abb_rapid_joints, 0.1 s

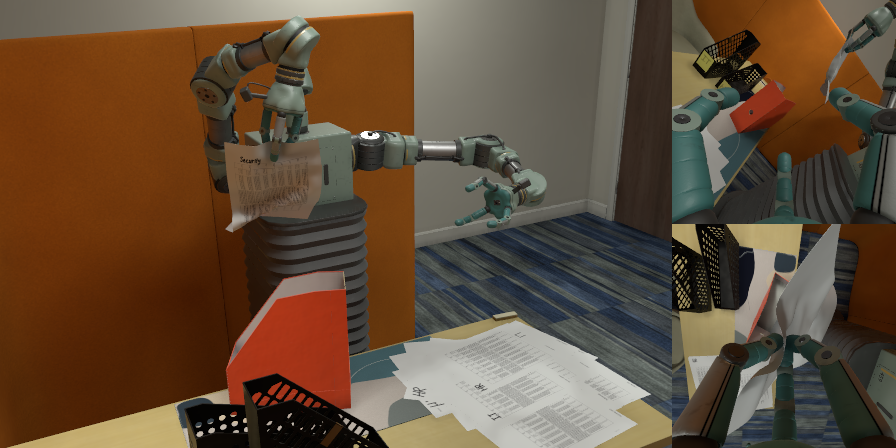R joints 144 14 -127 56 -115 154 -15, 494 -212 598, -5 -25 -97, -92 38 -5, 0, tips 0 -9 148, 5 5 148, -4 4 147. L joints 77 76 -85 92 -18 67 -129, 499 289 381, 28 -96 -2, -19 -7 98, 100, tips 0 58 146, 50 -29 147, -51 -29 147. Torso joints 368. Camera 1795 -607 928, -87 35 -34, 39 92 -4
T_ROB_R: MoveAbsJ [143.6,13.6,-126.8,56.2,-115.2,154.4,-14.7], vmax, fine, tool0;
T_ROB_R: g_MoveTo 0.0;
T_ROB_R: Set_thumb [0.0,-9.2,148.1];
T_ROB_R: Set_index [5.5,5.0,148.4];
T_ROB_R: Set_middle [-3.9,3.7,147.3];
T_ROB_L: MoveAbsJ [76.8,75.9,-85.0,92.5,-18.1,67.0,-129.0], vmax, fine, tool0;
T_ROB_L: g_MoveTo 100.4;
T_ROB_L: Set_thumb [0.0,58.3,146.5];
T_ROB_L: Set_index [50.3,-29.0,146.7];
T_ROB_L: Set_middle [-50.7,-28.7,146.8];
Set_torso [367.8];

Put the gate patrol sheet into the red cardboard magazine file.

T_ROB_R: MoveAbsJ [141.4,20.1,-114.7,67.9,-119.4,147.0,7.1], vmax, fine, tool0;
T_ROB_R: g_MoveTo 55.8;
T_ROB_R: Set_thumb [0.0,28.2,119.3];
T_ROB_R: Set_index [-35.5,-20.5,102.0];
T_ROB_R: Set_middle [33.6,-19.4,104.6];
T_ROB_L: g_MoveTo 100.8;
T_ROB_L: Set_thumb [0.0,58.1,146.5];
T_ROB_L: Set_index [50.6,-29.1,146.7];
T_ROB_L: Set_middle [-51.3,-29.0,146.5];
